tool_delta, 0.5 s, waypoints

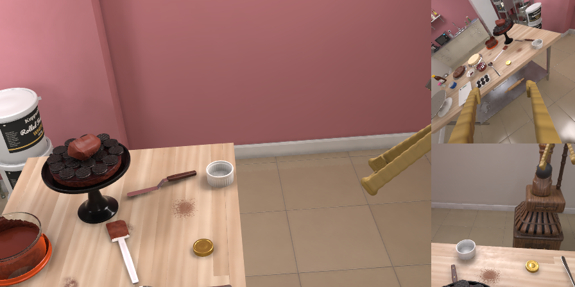R 301 764 958, -75 67 2, 33 35 88, 140. Camera 1981, -4 56 83, 100 8 0

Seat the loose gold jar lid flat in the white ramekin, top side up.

R507501528497501499500
